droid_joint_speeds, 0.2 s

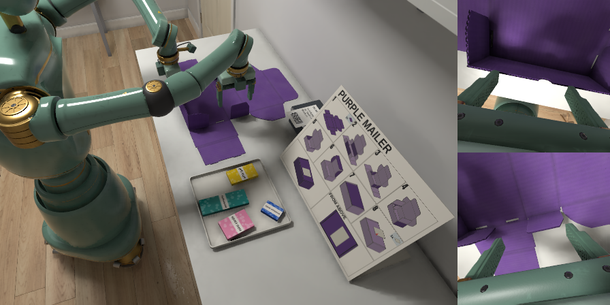R joints 104 10 -84 41 126 -116 -21, 669 -135 101, -2 2 -100, 100 3 -2, 97. L joints 123 8 -112 93 134 -85 104, 488 -5 91, 2 0 -100, 3 -100 0, 105. Torso joints 225. Base. Camera 393 -888 828, 20 59 -79, 95 -32 0

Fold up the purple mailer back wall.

[0.01, -0.38, 0.07, -0.84, -0.13, 0.03, -0.47, 0.12, 0.00, -0.01, 0.00, 0.00, 0.00, 0.00, 0.01, 0.04, 0.000, 0.000, 0.000, 0.00]
